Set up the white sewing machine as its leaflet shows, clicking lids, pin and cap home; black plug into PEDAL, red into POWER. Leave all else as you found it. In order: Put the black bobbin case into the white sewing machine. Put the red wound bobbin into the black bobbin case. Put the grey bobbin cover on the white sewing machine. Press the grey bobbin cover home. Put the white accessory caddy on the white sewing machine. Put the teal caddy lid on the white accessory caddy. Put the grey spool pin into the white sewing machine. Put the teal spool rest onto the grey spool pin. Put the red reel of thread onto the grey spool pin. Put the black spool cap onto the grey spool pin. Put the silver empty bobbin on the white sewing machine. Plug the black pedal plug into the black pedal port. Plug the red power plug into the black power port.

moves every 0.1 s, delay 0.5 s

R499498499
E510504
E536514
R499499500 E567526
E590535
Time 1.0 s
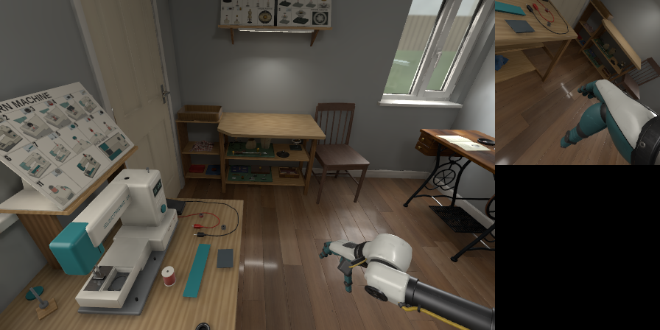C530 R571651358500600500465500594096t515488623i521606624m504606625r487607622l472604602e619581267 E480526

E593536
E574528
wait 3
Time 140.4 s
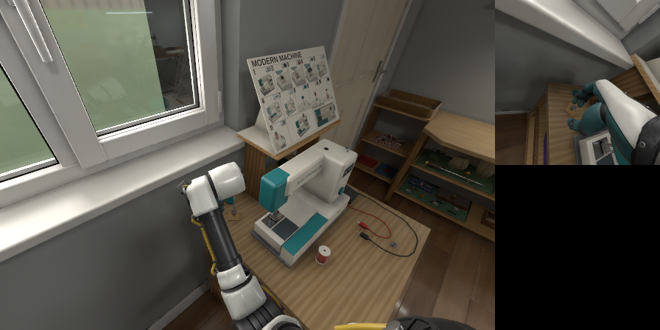C537 R485630372500600502480498598031t515524624i524570625m506570625r490540566l479539560e514626285 E467534

hold
hold
R506505511501507500500
R516510521501513500500
R521513527501516500500
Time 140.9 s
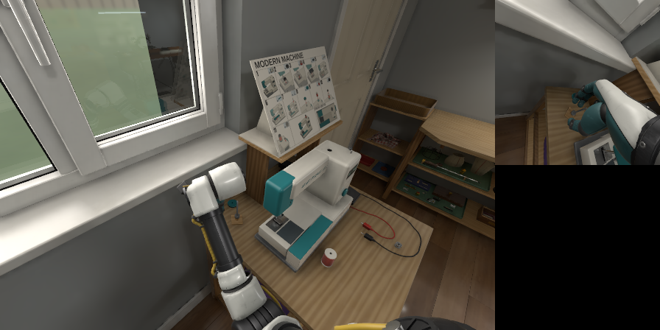C537 R485630372500600502480498598031t515524624i524570625m506570625r490540566l479539560e514626285 E467534

R519513526502516500500
R516512522502514500500
R513509519502512500500
R511506515501509500500
R508504510501507500500
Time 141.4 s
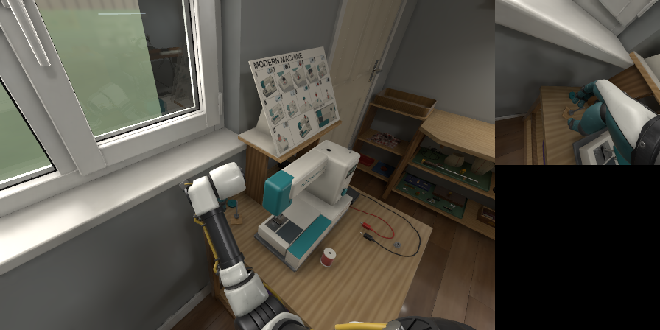C537 R487633376500600503489497599031t515524624i524570625m506570625r490540566l479539560e516626288 E467534

R505501505501504500500
hold
hold
hold
hold
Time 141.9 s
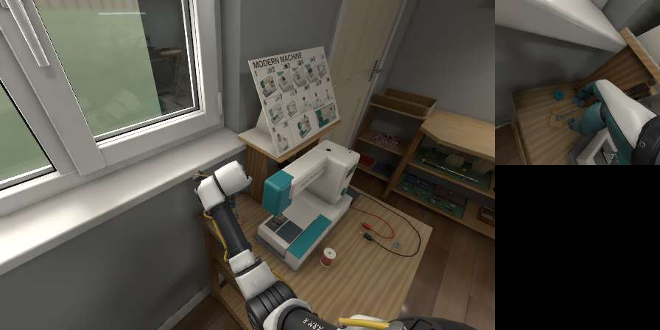C537 R495639388501600504513496599031t515524624i524570625m506570625r490540566l479539560e520624294 E467534

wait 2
R499508498
R499518498
R499523498
R500521499
R500520499
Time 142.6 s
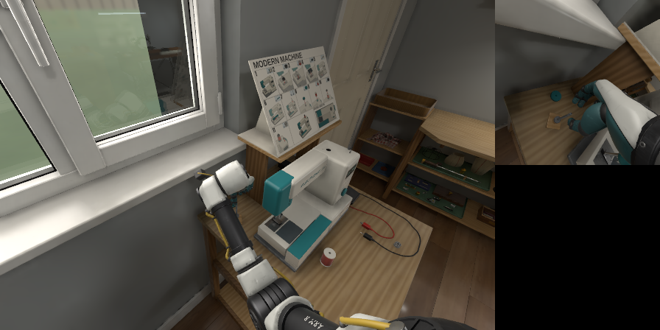C537 R497640390501600505516495599031t515524624i524570625m506570625r490540566l479539560e520623295 E467534

R500518498
R500516498
R500513498
R500511499
R499509499
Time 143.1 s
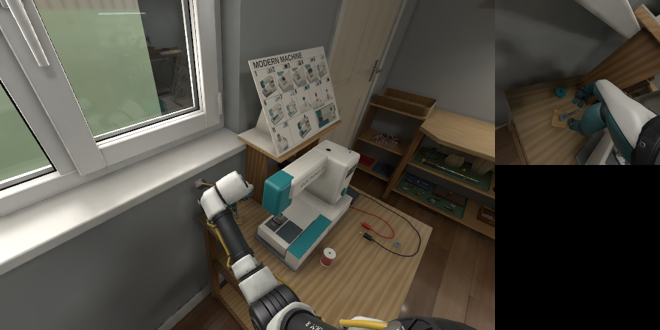C537 R496650390501600505516495599031t515524624i524570625m506570625r490540566l479539560e522625292 E467534

R499507499
R500504498
R500501499
hold
hold
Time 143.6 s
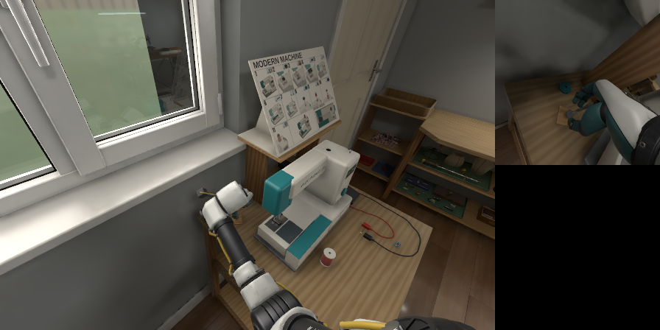C537 R496658390501600505516495599031t515524624i524570625m506570625r490540566l479539560e523626290 E467534

hold
Rt500505500i500496500m500495500
hold
Ri500496500m500495500
Rt500504500i500496500m500495500
Rt500504500i500496500m500495500
Rt500504500i500496500m500495500
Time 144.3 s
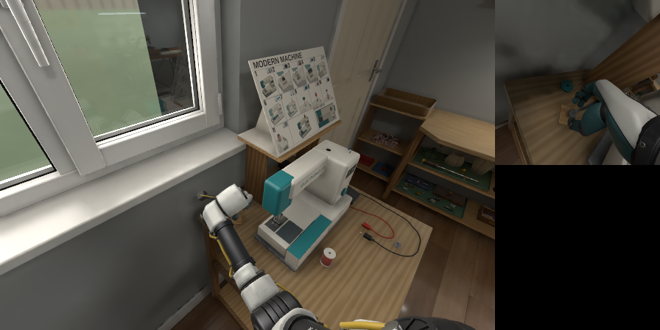C537 R496660389501600505516495599031t515524624i524570625m506570625r490540566l479539560e523627290 E467534

Rt500504500i500496500m500495500
Rt500504500i500496500m500495500
Rt500504500i500496500m500495500
Rt500504500i500496500m500495500
Rt500504500i500496500m500495500
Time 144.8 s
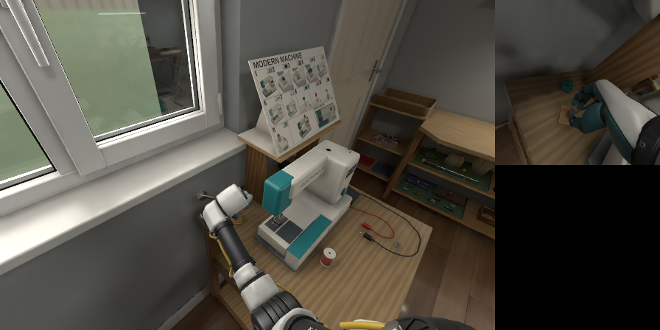C537 R496660390501600505516495599018t515530624i524564625m506562625r490540566l479539560e523627290 E467534

Rt500504500i500495500m500496500
Rt500505500i500495500
Rt499500500i500495500
Rt500502499i500500499m500498499r500500499l500500499
Ri500502500r500500498
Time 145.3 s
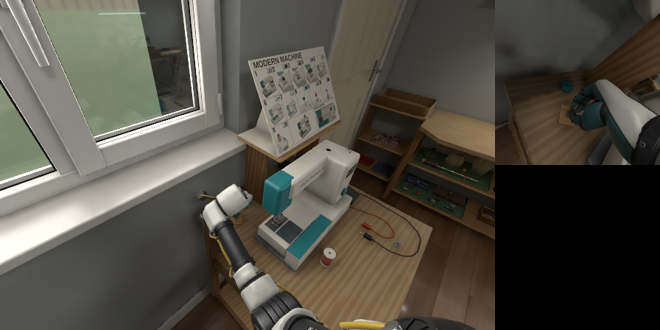C537 R496660390501600505516495599005t515536624i524558625m506555625r490540566l479539560e523627290 E467534

Rt500504499i500501500m500497499l500500498
Ri500499500
Rr500500499
hold
hold
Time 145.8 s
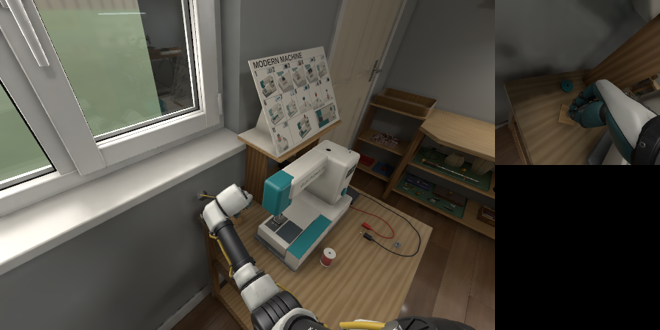C537 R496660390501600505516495599000t516538625i524552625m506552626r490540566l478539560e523627290 E467534

R501475497501501500500
R502452496502501498500
R504441493505503496500
R506443489507505493500
R507443488508506492500
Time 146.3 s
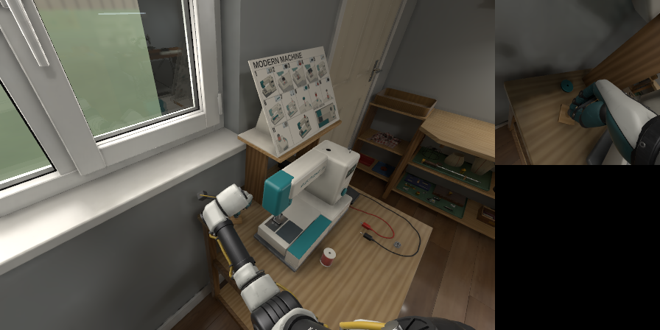C537 R496660390501600505516495599000t516540624i524553625m507550625r490540564l478539558e523627290 E467534

R508444488508506491500
R510444489508506491500
R514445490508506493500
R524449494507505500500
R534454498506505506500
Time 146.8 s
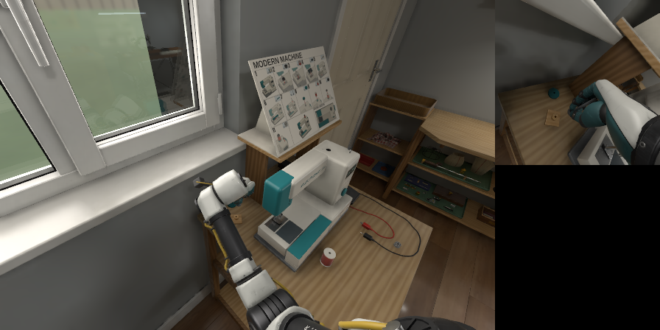C537 R498640387507599511520487597000t516540624i524553625m507550625r490540564l478539558e519626290 E467534

R541457501506505510500
R541458501505505511500
R541459502505505510500
R541462505505504509500
R543473515502501507500
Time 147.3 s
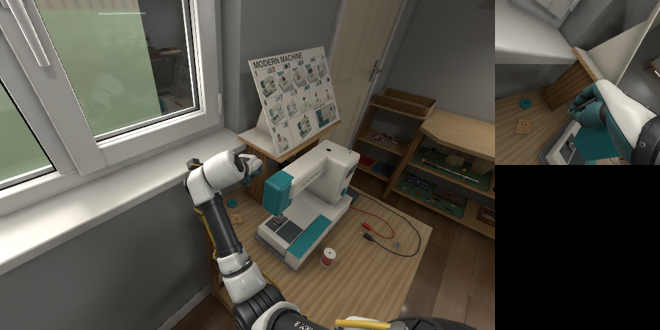C537 R506612383518595524528472592000t516540624i524553625m507550625r490540564l478539558e515623293 E467534

R544484525499497504500
R544493531496494502500
R543496534496493501500
R543497535496493501500
R543498534496493501500
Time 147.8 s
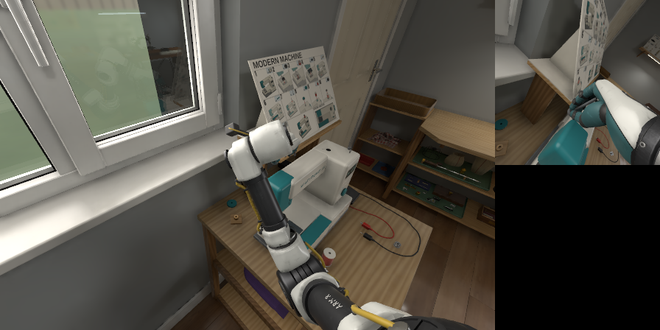C537 R527591386503595532541469586000t516540624i524553625m507550625r490540564l478539558e539617308 E467534

R544501532493494500500
R544504528491496498500
R540507524490497496500
R533508519491497496500
R524507513493498497500
